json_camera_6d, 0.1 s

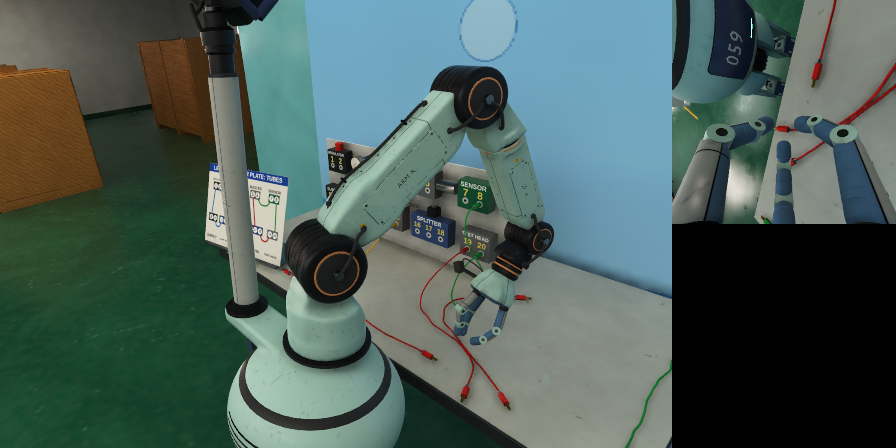R 284 237 961, -50 86 10, 78 40 48, 27, tips 0 -21 146, 19 11 147, -19 11 146. Base. Camera 738, -7 -91 -41
{"arm": {"position": [0.284, 0.237, 0.961], "rotation": [-0.374, -0.317, 0.871, 0.781, 0.399, 0.481], "gripper": 0.027, "thumb": [0.000, -0.021, 0.146], "index": [0.019, 0.011, 0.147], "middle": [-0.019, 0.011, 0.146]}, "base": [0.000, 0.000, 0.000]}

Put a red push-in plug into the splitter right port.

{"arm": {"position": [0.302, 0.263, 0.949], "rotation": [-0.512, -0.291, 0.808, 0.704, 0.396, 0.589], "gripper": 0.028, "thumb": [0.000, -0.022, 0.146], "index": [0.019, 0.011, 0.147], "middle": [-0.019, 0.011, 0.147]}, "base": [0.000, 0.000, -0.001]}
